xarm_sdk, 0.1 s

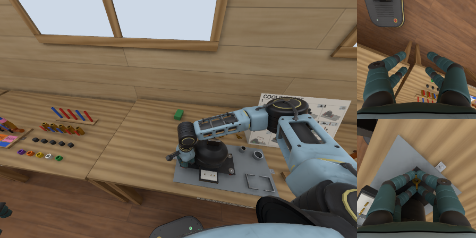R 372 -124 58, 0 0 -100, 96 26 0, 0, tips 19 -8 130, 19 6 131, -19 8 131, -19 -6 131. L 268 408 251, 0 0 -100, 0 100 0, 40, tips 18 28 131, 19 -28 131, -19 -28 131, -19 28 131. Base. Camera 130 -22 625, 67 -20 -72, -28 -96 0
right.set_servo_cartesian([372.4, -124.4, 58.0, -179.9, -0.2, 105.2])
right.set_gripper_position(0)
right.move_thumb(18.6, -7.7, 130.4)
right.move_index(18.6, 6.4, 131.0)
right.move_middle(-18.6, 7.9, 130.7)
right.move_ring(-18.6, -6.2, 130.9)
left.set_servo_cartesian([268.0, 408.3, 250.8, -179.8, -0.2, -179.7])
left.set_gripper_position(303)
left.move_thumb(18.4, 28.2, 130.8)
left.move_index(18.6, -27.9, 131.0)
left.move_middle(-18.6, -28.0, 130.9)
left.move_ring(-18.6, 27.7, 131.1)
base.move(0.0, 0.0, 0.0)

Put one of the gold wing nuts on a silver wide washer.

right.set_servo_cartesian([372.2, -124.2, 53.7, -179.9, -0.2, 105.2])
right.move_thumb(18.6, 5.3, 124.4)
right.move_index(18.6, -16.5, 116.8)
right.move_middle(-18.6, -15.1, 117.7)
right.move_ring(-18.6, 16.4, 117.2)
left.set_servo_cartesian([268.0, 408.4, 250.8, -179.8, -0.2, -179.7])
left.set_gripper_position(306)
left.move_thumb(18.4, 28.3, 130.8)
left.move_index(18.6, -28.2, 131.0)
left.move_middle(-18.6, -27.6, 131.1)
left.move_ring(-18.6, 27.8, 131.1)
base.move(0.0, -0.1, 0.0)
